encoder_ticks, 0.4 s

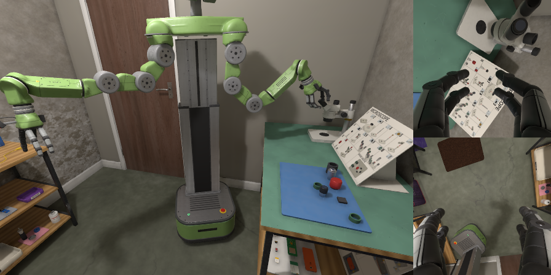R joints 58 44 40 17 147 121 -152, 432 -697 997, 15 2 -99, -58 -81 -10, 126, tips 18 -74 147, 18 74 147, -18 74 147, -18 -74 147. L joints 81 -4 41 100 139 122 -24, 168 699 1043, 12 60 -79, -18 79 58, 46, tips 19 31 147, 18 -31 147, -18 -31 147, -18 31 147. Torso joints 739. Base. Camera 1193 -79 1348, -90 9 -42, 11 99 -3
2710,2551,2505,2237,3717,3420,316,126,18,-74,147,18,74,147,-18,74,147,-18,-74,147,2969,2007,2509,3182,3631,3442,1772,46,19,31,147,18,-31,147,-18,-31,147,-18,31,147,739,0,0,2048

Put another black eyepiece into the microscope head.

2710,2551,2505,2237,3717,3421,315,126,18,-74,147,18,74,147,-18,74,147,-18,-74,147,2781,1974,2524,3159,3582,3407,1568,45,19,31,147,18,-31,147,-18,-31,147,-18,31,147,739,0,0,2048
